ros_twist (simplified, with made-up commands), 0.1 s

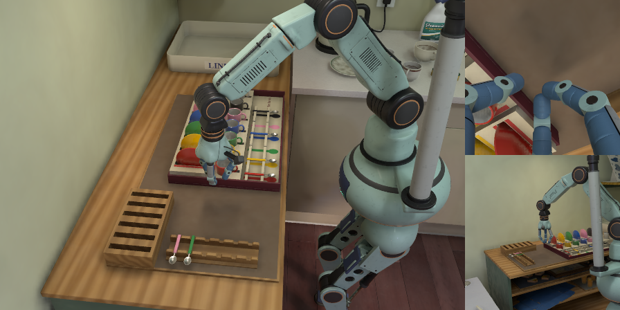R 476 214 104, 0 -1 -100, 90 44 -1, 14, tips 0 -30 146, 8 4 147, -6 3 145. Base. Camera 315 1126 940, 9 -77 -63, -99 -12 0

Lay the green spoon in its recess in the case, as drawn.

twist: {linear: {x: 0.064, y: 0.259, z: -0.003}, angular: {x: 0.01, y: -0.02, z: -0.63}}
gripper: {position: 0.012}
thumb: {thumb_x: 0.000, thumb_y: 0.000, thumb_z: 0.000}
index: {index_x: 0.000, index_y: 0.000, index_z: 0.000}
middle: {middle_x: 0.000, middle_y: 0.000, middle_z: 0.000}
cmd_vel: {linear: {x: 0.000, y: 0.000}, angular: {z: 0.00}}
